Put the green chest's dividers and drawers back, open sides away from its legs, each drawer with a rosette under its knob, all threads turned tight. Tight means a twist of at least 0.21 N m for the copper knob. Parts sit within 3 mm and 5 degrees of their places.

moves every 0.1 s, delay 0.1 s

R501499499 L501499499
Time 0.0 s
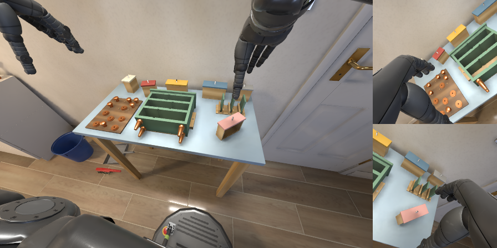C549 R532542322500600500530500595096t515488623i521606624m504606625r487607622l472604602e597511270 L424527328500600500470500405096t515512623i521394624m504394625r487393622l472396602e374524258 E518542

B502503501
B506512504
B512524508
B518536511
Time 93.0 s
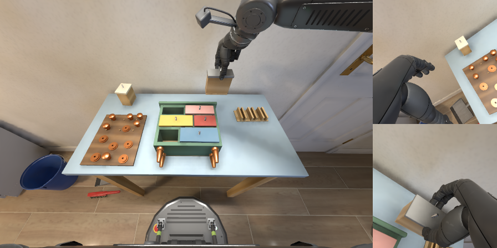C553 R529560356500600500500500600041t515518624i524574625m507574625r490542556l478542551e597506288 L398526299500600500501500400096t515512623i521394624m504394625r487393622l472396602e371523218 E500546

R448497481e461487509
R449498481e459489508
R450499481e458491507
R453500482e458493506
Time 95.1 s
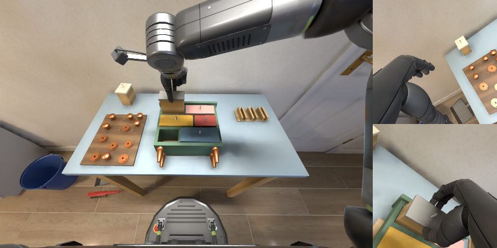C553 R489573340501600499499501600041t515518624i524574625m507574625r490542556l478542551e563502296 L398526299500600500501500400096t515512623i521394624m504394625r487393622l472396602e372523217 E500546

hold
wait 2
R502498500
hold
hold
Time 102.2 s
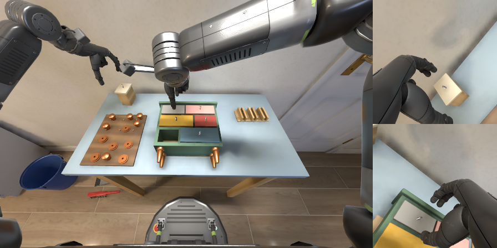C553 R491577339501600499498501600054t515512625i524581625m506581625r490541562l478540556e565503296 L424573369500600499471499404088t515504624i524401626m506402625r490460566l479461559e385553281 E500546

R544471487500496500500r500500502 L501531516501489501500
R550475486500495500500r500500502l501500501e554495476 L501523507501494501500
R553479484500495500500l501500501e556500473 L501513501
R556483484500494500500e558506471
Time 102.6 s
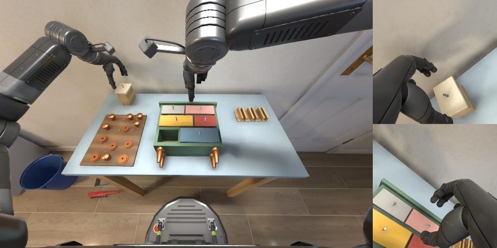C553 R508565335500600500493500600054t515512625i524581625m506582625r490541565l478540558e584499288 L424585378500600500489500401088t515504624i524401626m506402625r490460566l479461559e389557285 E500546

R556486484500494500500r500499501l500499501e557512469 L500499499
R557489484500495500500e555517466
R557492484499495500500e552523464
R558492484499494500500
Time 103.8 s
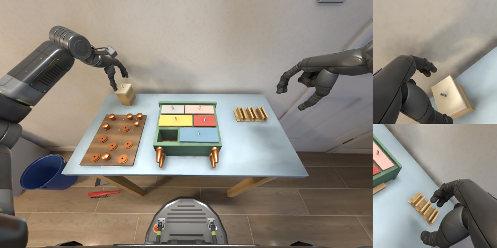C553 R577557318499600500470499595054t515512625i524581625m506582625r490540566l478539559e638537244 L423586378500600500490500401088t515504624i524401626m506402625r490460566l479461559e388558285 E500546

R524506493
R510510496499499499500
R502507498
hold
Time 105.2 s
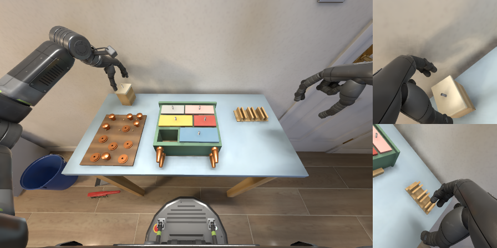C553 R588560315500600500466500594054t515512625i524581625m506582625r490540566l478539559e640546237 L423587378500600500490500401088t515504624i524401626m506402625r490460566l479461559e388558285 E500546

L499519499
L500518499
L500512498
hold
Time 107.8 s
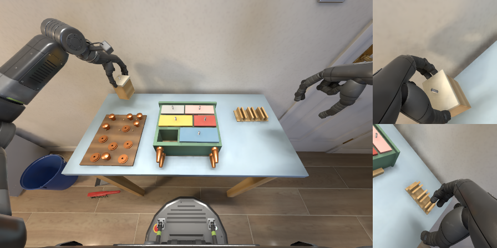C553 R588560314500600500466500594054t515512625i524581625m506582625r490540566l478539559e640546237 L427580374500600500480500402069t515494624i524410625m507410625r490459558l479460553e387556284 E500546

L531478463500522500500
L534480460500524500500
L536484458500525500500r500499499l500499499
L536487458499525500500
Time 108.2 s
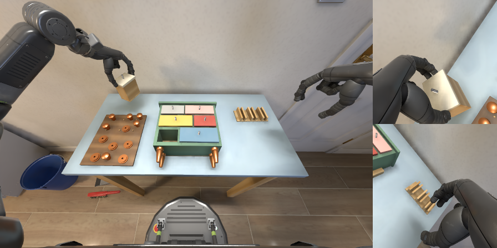C553 R588560315500600500466500594054t515512625i524581625m506582625r490540566l478539559e640546237 L440571360500600501452501412069t515494624i524410625m507410625r490459557l478459552e385554282 E500546

L537490458499525499500
L537491458499526499500e502498503
L537493457499526499500
L537494457500526500500
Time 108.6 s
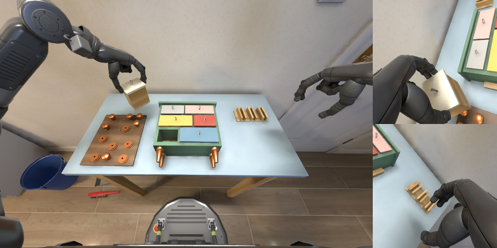C553 R588560315500600500466500594054t515512625i524581625m506582625r490540566l478539559e640546237 L455566343500600500425500434069t515494624i524410625m507410625r490458556l478458551e385553282 E500546

L538495457500526500500
L538497457499525500500
L537498458499525499500
L536498459499525499500
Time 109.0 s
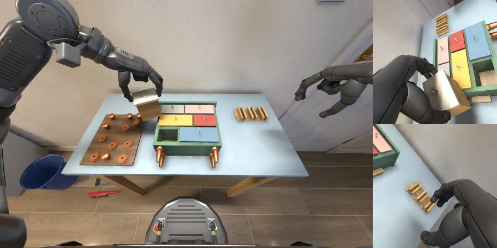C553 R588560314500600500466500594054t515512625i524581625m506582625r490540566l478539559e640546237 L471564326500600501406500465069t515494624i524410625m507410625r490458556l478458551e389553286 E500546

L531499463500522499500
L523501472500517500500
L514506482500510500500
L506511491499505500500e502504501
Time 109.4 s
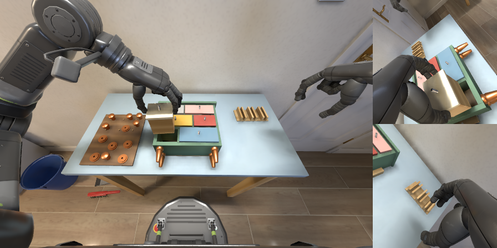C553 R588560314500600500466500594054t515512625i524581625m506582625r490540566l478539559e640546237 L484564312500600501400500495069t515494624i524410625m507410625r490458556l478458551e395554293 E500546

L501511497
L499506500
hold
Lt502477498i500512500m499513498r500499499
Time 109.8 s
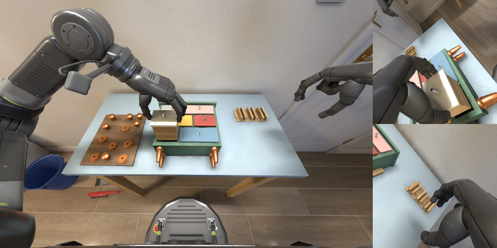C553 R588560315500600500466500594054t515512625i524581625m506582625r490540566l478539559e640546237 L486569310500600500400500500069t515494624i524410625m507410625r490458556l478458551e396556293 E500546

hold
hold
hold
L498499499
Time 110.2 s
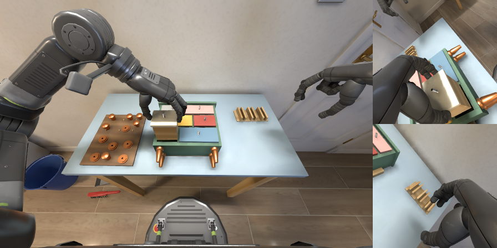C553 R588560315500600500466500594054t515512625i524581625m506582625r490540566l478539559e640546237 L486569310500600500400500500069t516495624i524410625m506410625r490457556l478458551e396556293 E500546

hold
L498499500
hold
hold
hold
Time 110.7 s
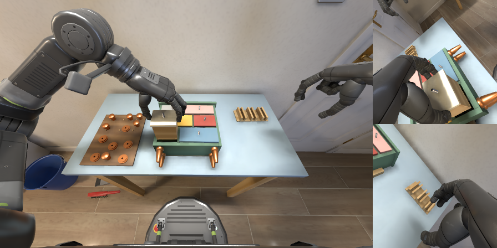C553 R588560315500600500466500594054t515512625i524581625m506582625r490540566l478539559e640546237 L485569310500600500400500500069t516495624i524410625m506410625r490457556l478458551e396556293 E500546

L499504499500501500500
L498509499500502500500
L498512499t500476498m499513499
L499510499
L499505499
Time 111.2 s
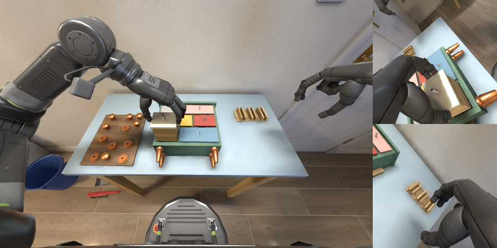C553 R588560315500600500466500594054t515512625i524581625m506582625r490540566l478539559e640546237 L485572310500600500400500501069t516495624i524410625m506411625r490457556l478458551e395558292 E500546

L499501499
hold
hold
L499510500
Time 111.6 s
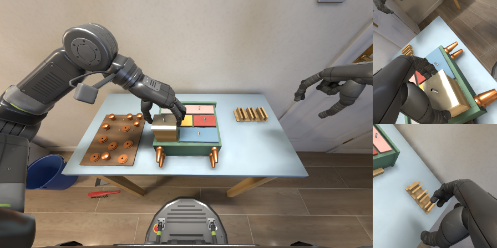C553 R588560315500600500466500594054t515512625i524581625m506582625r490540566l478539559e640546237 L485574310500600500400500501069t516495624i524410625m506410625r490457556l478458551e395559292 E500546

L499521500
L499530499
L499530499
L499524499
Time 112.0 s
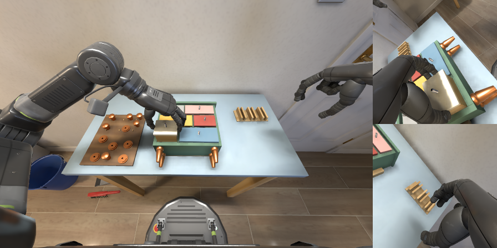C553 R588560315500600500466500594054t515512625i524581625m506582625r490540566l478539559e640546237 L485583310500600499400500501069t516495624i524410625m506410625r490457556l478458551e394563290 E500546

L499515500
L499507499
L499501499
hold
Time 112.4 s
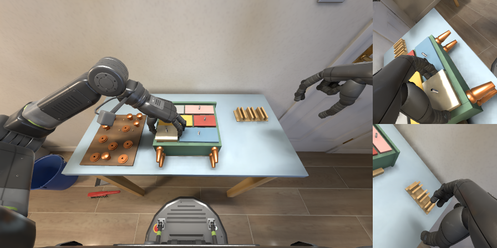C553 R588560315500600500466500594054t515512625i524581625m506582625r490540566l478539559e640546237 L485589310500600500400500501069t516495624i524410625m505411625r490457556l478458551e393567289 E500546

hold
Lt499488500i500506501m500506500
Lt501500500i500501500m500501500
Lt500501500i500499500m500499500
Lt500501500i500498500m500498500
Lt500501500i500497500m500497500
L499498500t500502500i500497500m500496500
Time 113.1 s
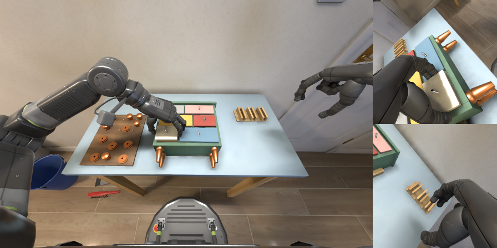C553 R588560315500600500466500594054t515512625i524581625m506582625r490540566l478539559e640546237 L485589310500600500400500501073t516498624i524409625m506410625r490457556l478458551e393567289 E500546

L499492500t500506500i500496500m500492500r500501504l501502502
L499484499500499500500t499504500l500501503
L495476497500498500500m501498500r500502507l501502506
L489471496500496500500r500501504l500500504
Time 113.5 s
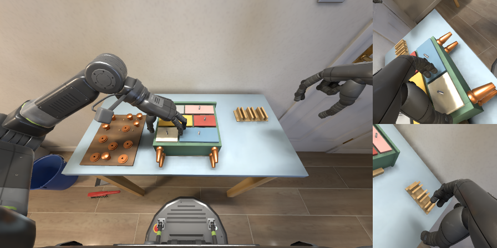C553 R588560315500600500466500594054t515512625i524581625m506582625r490540566l478539559e640546237 L485586310500600500400500501084t516503624i524404626m506403625r490458558l478459553e393566289 E500546

L479474493500492500500l500500502e482483487
L471481491500488500500m500501500r500500502l500500502
L469491490500487500500
L471498490500488500500r500500502
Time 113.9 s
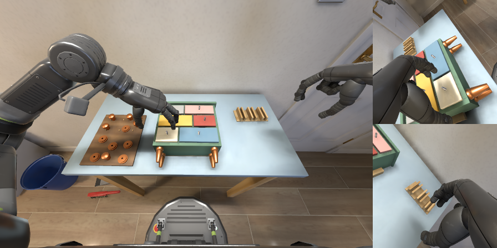C553 R588560315500600500466500594054t515512625i524581625m506582625r490540566l478539559e640546237 L478576308500600500400500490084t515502624i524404626m507404625r490459563l478460557e387560285 E500546

L481506493500492500500r500500502l500500501
L491510497500496500500
L498508499
L499503500l501501501
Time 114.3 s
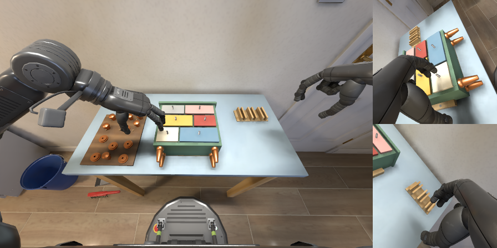C553 R588560315500600500466500594054t515512625i524581625m506582625r490540566l478539559e640546238 L470578305500600500402500478084t515502624i524404626m506404625r490459565l478460559e380560276 E500546

hold
hold
Li499500500m500501500
Lt500502500i497497500m499514498
Lt500506500i494494500m498539482
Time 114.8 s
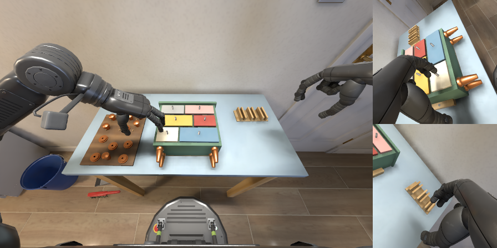C553 R588560315500600500466500594054t515512625i524581625m506582625r490540566l478539559e640546238 L470578305500600500402500478083t515503624i524404626m506405625r490459566l479461560e380560275 E500546

Lt500508499i493492498m499545464
Lt500507498i494494498m501534458
Lt500504499i497497499m501514472
hold
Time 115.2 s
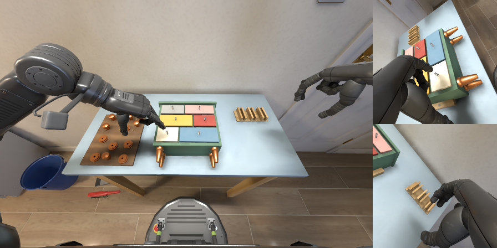C553 R588560315500600500466500594054t515512625i524581625m506582625r490540566l478539559e640546237 L470578305500600500402500478071t515511623i516394624m505455585r490459566l479461560e380560275 E500546

Lm501501493
hold
L497498499500499500500t500490502i500505502
L492494498500496500500t500488502i500511502m500500499
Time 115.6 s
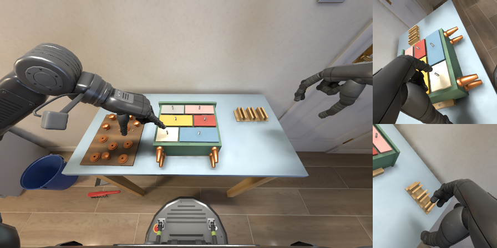C553 R588560315500600500466500594054t515512625i524581625m506582625r490540566l478539559e640546237 L470578305500600500402500478072t515512623i515395624m507456575r490459566l479461560e380560275 E500546

L480493494500491500500t500489501i500511501
L467497490500486500500t500492499i499512497
L457505486500482500500t500491493i500510491
L455513485500481500500t500489487i500512484
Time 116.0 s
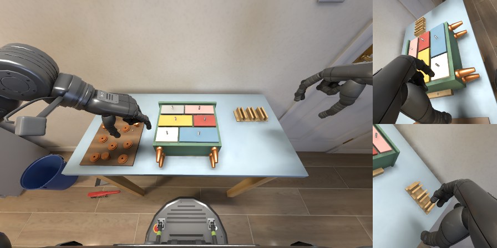C553 R588560315500600500466500594054t515512625i524581625m506582625r490540566l478539559e640546237 L460577302500600500407500464049t515497624i515411624m506456575r490459566l479461560e374558266 E500546

L459524487500482500500t501489484i501509486
R500499500 L466534489500485500500t500496491i500503493
L475542492500489500500t500498496i500499500
L483547495500493500500t500496499i500503500m500500499l500500499
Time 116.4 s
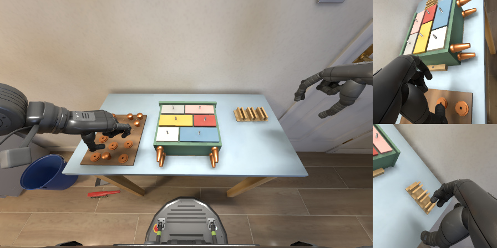C553 R588560315500600500466500594054t515512625i524581625m506582625r490540566l478539559e640546238 L445588297500600500418500443032t516486609i516421609m506456575r490459566l479461560e366552239 E500546

L490544498500496500500t500499498i500502498l500499500
L495535499t500498500i501503499l500499500
L499520500500499500500t500494499i501506498m500500497r500500498l500500498
L500508500t500500499i500499500m500500501r500501500l500501500
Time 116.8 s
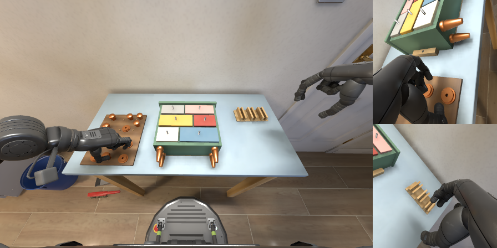C553 R588560315500600500466500594054t515512625i524581625m506582625r490540566l478539559e640546238 L442605296500600500421500439028t516483608i516424608m506456574r490459566l479460559e365549229 E500546

hold
Li499496500m500500502r500500501
hold
hold
hold
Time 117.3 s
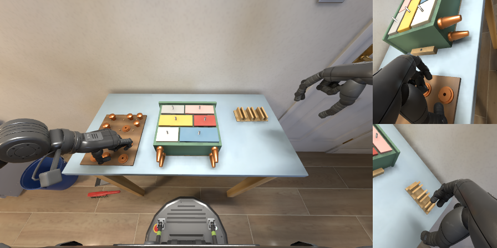C553 R588560315500600500466500594054t515512625i524581625m506582625r490540566l478539559e640546238 L442606296500600500421500439029t516483607i516422608m506456574r490460566l479461559e365549229 E500546

L500500502
L501500502
hold
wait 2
L500505500
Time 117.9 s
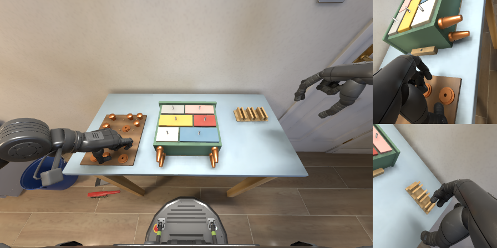C553 R588560315500600500466500594054t515512625i524581625m506582625r490540566l478539559e640546238 L442606296500600500421500439029t516483607i516422608m506456574r490460566l479461559e365550230 E500546

L500511500
L500518500
L500522500
L500520500500500501500
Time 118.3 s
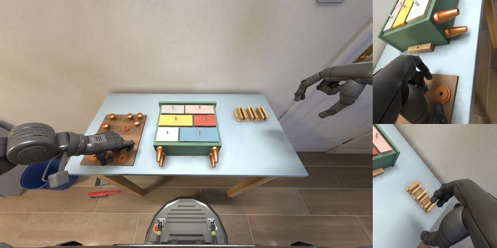C553 R588560315500600500466500594054t515512625i524581625m506582625r490540566l478539559e640546238 L442611296500600500421500439029t516483607i516422608m506456574r490460566l479461559e365550231 E500546

L500516499
L500508500
hold
hold
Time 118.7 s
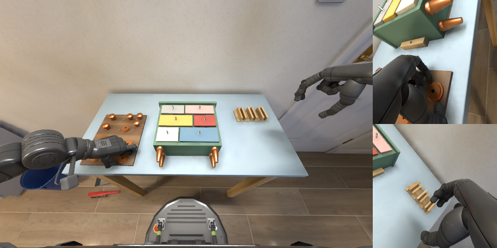C553 R588560315500600500466500594054t515512625i524581625m506582625r490540566l478539559e640546238 L442617296500600500421500439029t516484607i516422607m506456574r490460566l479461559e365552232 E500546

Lt501496499i500503500
Lt501494499i500505500
Li501505500
Li501505500
Li500505500
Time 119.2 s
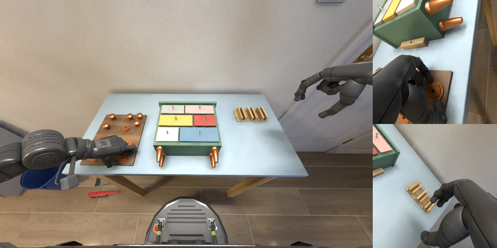C553 R588560315500600500466500594054t515512625i524581625m506582625r490540566l478539559e640546238 L442617296499600500421500439021t516478606i517427607m506456574r490460566l479461559e365552232 E500546

Lt500499500i500505500
Lt500504500i501505500
Li501505500
Lt500497500i500502499
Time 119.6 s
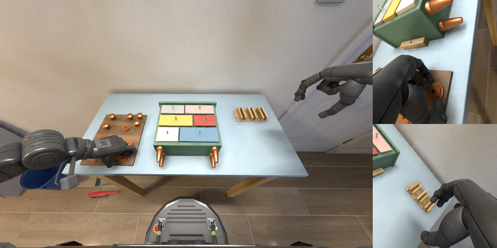C553 R588560315500600500466500594054t515512625i524581625m506582625r490540566l478539559e640546238 L442617296499600500421500439019t517479606i517433608m506456574r490460566l479461559e365552232 E500546

Lt500493499i500502498m500500498r500500498l500499498
Li500502498m500500497r500500497
Lt500494499i501506498m500500497l501500497
Li501508497m500500497r500500497l501499498
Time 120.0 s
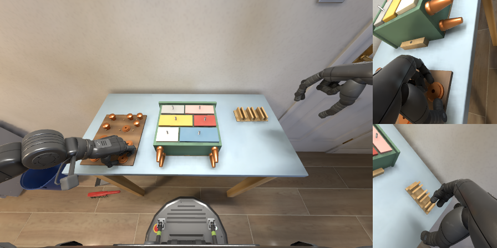C553 R588560315500600500466500594054t515512625i524581625m506582625r490540566l478539559e640546238 L442616296499600500421500439017t517477606i517432608m506456572r490460564l478461557e365552232 E500546

Lt500494498i502509497m500500497l500499498
Lm500500497r500499498l500499498
Lt500493497i502510496m500500497r500499498
Lt500492497i502511495l500500498
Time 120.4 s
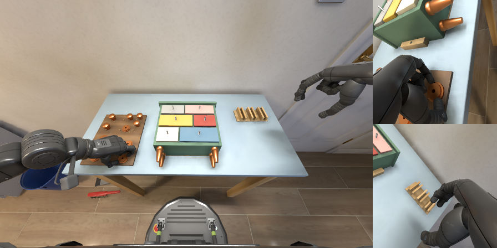C553 R588560315500600500466500594054t515512625i524581625m506582625r490540566l478539559e640546238 L442616296499600500421500439017t518476607i518432608m506456568r490459560l479460555e365552232 E500546

hold
Lt499490497i501512495m500499498r499499498
Lt499490496i502513494l500499499
L500498500
L500494501t499489496i502514494m500500499r500499499l500499499
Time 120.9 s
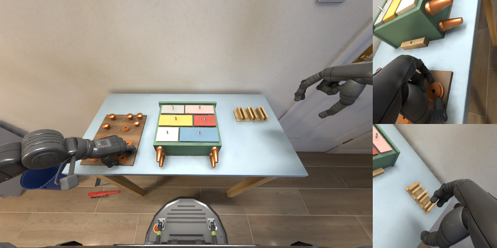C553 R588560315500600500466500594054t515512625i524581625m506582625r490540566l478539559e640546238 L442616296499600500421500439017t518476607i517432608m506455566r490458558l478459553e365552232 E500546

L500489501t499488495i502515493m500500499r500499498
L500484501
L502475501
L505462502t500487494m500500498l500500499
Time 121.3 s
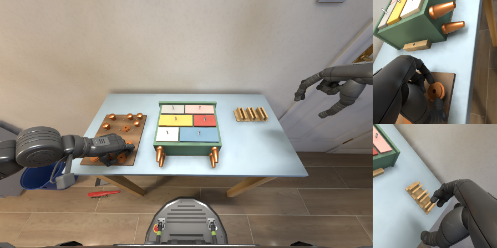C553 R588560315500600500466500594054t515512625i524581625m506582625r490540566l478539559e640546238 L442613296499600500421500439017t517476607i517433608m506455564r490457557l478458552e365551232 E500546

L510453503500499500500
L517449505
L524452508499498500500e504513541
L531459511499497500500e510513557
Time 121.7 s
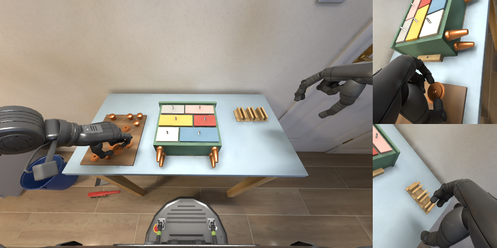C553 R588560315500600500466500594054t515512625i524581625m506582625r490540566l478539559e640546238 L446595298499600500422500438017t517476607i517433608m507455563r490457556l478458551e365552236 E500546

L538466514500497500500e520512570
L545472515500496500500
L550479516500496499500
L553485516500495500500
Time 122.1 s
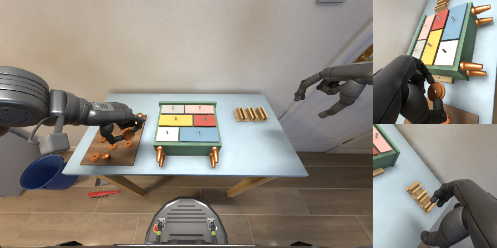C553 R588560315500600500466500594054t515512625i524581625m506582625r490540566l478539559e640546238 L461580303499600500425499434017t517476607i517433608m507455563r490457556l478458551e372557262 E500546

L551491516500496500500
L545495514500496500500
L532500509
L516505504501499499500
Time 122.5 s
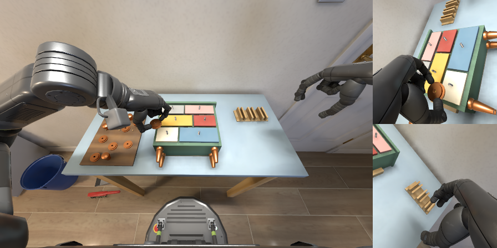C553 R588560315500600500466500594054t515512625i524581625m506582625r490540566l478539559e640546237 L481576309499600499429499430017t517476607i517433608m507455563r490457556l478458551e390557288 E500546

L504506501
hold
L499500499
hold
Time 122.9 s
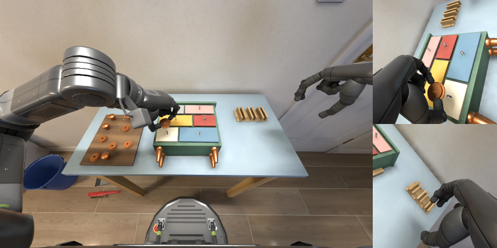C553 R588560315500600500466500594054t515512625i524581625m506582625r490540566l478539559e640546238 L485578311500600500429500429017t517476607i517433608m507455563r490457556l478458551e394558291 E500546

hold
hold
hold
L498499498
hold
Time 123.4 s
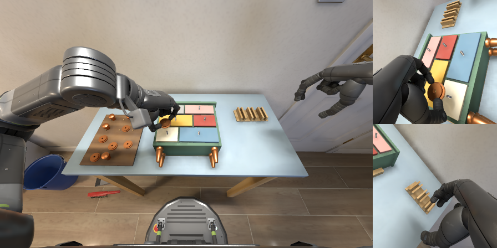C553 R588560315500600500466500594054t515512625i524581625m506582625r490540566l478539559e640546237 L485578311500600500429500429017t517476607i517433608m507455563r490457556l478458551e394558291 E500546

hold
hold
L499507500498499500500
L499516501496499501500
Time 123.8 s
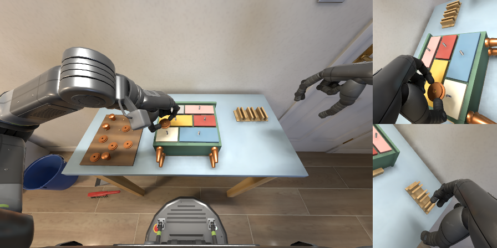C553 R588560315500600500466500594054t515512625i524581625m506582625r490540566l478539559e640546237 L485578310500600500429500429017t517476607i517433608m507455563r490457556l478458551e394558291 E500546

L499521501495500501500t499487494
L499520501495500500500
L498515500497500500500
L498510500
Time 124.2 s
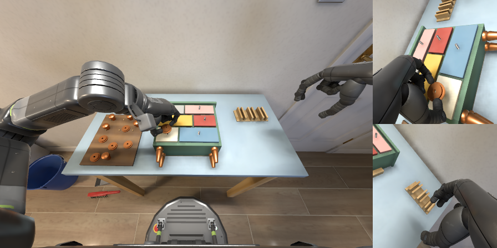C553 R588560315500600500466500594054t515512625i524581625m506582625r490540566l478539559e640546237 L485586310499600493430494429017t516476607i517433608m507455563r490457556l478458551e394562290 E500546

L499507499
L500506499
L499504499
hold
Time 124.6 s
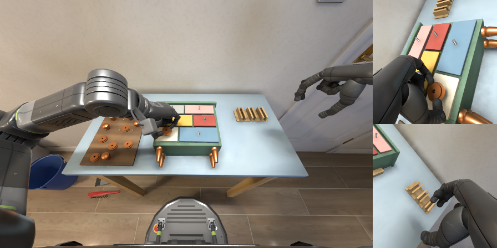C553 R588560315500600500466500594054t515512625i524581625m506582625r490540566l478539559e640546237 L485590310499600493430494429017t516476607i517433608m507455563r490457556l478458551e393564290 E500546

hold
hold
L499504499
L499508499
L499508499
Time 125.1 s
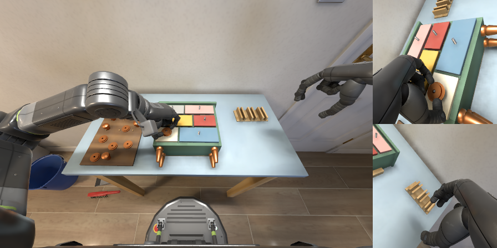C553 R588560315500600500466500594054t515512625i524581625m506582625r490540566l478539559e640546237 L485591310499600493430494429017t516476607i517433608m507455563r490457556l478458551e393565289 E500546

L499505500
hold
hold
Lt500490496i502511496
